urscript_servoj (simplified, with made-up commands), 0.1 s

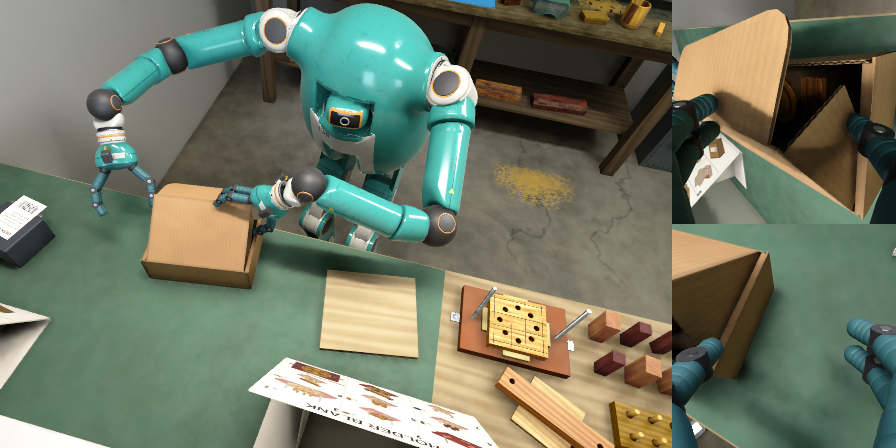R joints 46 68 -16 90 91 -62 61, 602 -326 123, 50 49 -72, 71 -71 1, 96, tips 0 -57 146, 12 56 147, -12 56 146. L joints 72 36 -44 105 70 -66 -7, 495 -76 138, 18 -69 -70, -13 69 -71, 100, tips 0 58 146, 12 -58 147, -12 -59 147. Torso joints 444. Base. Camera 966 379 962, -55 -24 -80, -48 87 7
right: servoj([0.8022, 1.1826, -0.2743, 1.5673, 1.5813, -1.0786, 1.0670])
right: rq_move(62)
right: set_thumb([0.000, -0.057, 0.146])
right: set_index([0.012, 0.056, 0.147])
right: set_middle([-0.012, 0.056, 0.146])
left: servoj([1.2551, 0.6270, -0.7604, 1.8297, 1.2265, -1.1462, -0.1307])
left: rq_move(54)
left: set_thumb([0.000, 0.058, 0.146])
left: set_index([0.012, -0.058, 0.147])
left: set_middle([-0.012, -0.059, 0.147])
set_torso([0.444])
set_base([0.000, 0.000, 0.0000])

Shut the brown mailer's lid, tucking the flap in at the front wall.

right: servoj([0.6774, 1.3479, -0.2042, 1.8009, 1.5453, -1.0558, 1.3486])
right: rq_move(61)
right: set_index([0.012, 0.055, 0.147])
left: servoj([1.1909, 0.6405, -0.7330, 1.8470, 1.2288, -1.0818, -0.1518])
left: set_thumb([0.000, 0.060, 0.146])
left: set_index([0.012, -0.054, 0.147])
set_base([0.000, 0.000, -0.0001])
